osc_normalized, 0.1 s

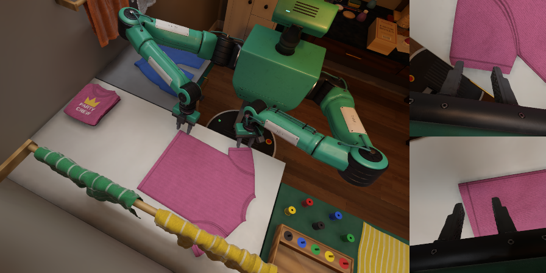R 427 -268 836, 21 -1 -98, 6 100 0, 42. L 368 11 831, 17 10 -98, 47 -88 -1, 42. Base. Camera 871 -35 1664, -48 -14 -87, -42 90 9

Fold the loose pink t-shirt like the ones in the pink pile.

[-0.002, 0.001, -0.013, 0.000, 0.000, 0.000, 0.24, 0.001, 0.002, -0.011, 0.000, 0.000, 0.000, 0.24, 0.000, 0.000, 0.000]
